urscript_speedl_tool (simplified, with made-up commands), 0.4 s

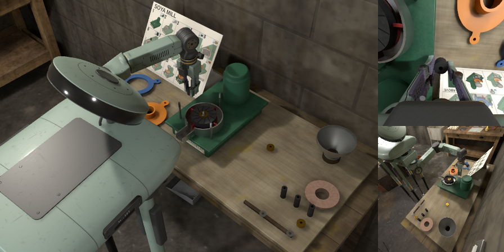R -51 1153 1316, 0 100 1, -77 -1 64, 27. Base. Camera 1285, -4 72 69, 100 5 0

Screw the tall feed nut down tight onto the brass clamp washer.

speedl(in_tool([0.056, -0.083, -0.060, 0.00, 0.00, -1.30]), a=5)
rq_move(254)
set_base([0.000, 0.000, 0.000])
